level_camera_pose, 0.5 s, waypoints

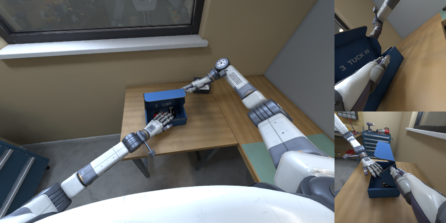R 158 502 483, -15 88 -45, -98 -6 21, 31, tips 55 104 75, 25 146 94, 4 154 102, -17 142 101, -40 125 83. L -26 635 356, 32 86 39, -59 51 -63, 30, tips 55 -104 74, 27 -144 96, 4 -153 102, -18 -145 97, -40 -122 85. Base. Head -7 52. Camera 1501, 0 79 62, 100 0 0
R539625371485588455402494521031t500500500i500500500m500500500r500500500l500500500 L493659339532586539441551437030t500500500i500500500m500500500r500500500l500500500 B500500500 E500500

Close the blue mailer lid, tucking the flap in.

R541624365494567426402511518029i503495504r500503496l500500499 L493661339531587538440549437026i502508508m500501501l500500499 E499497
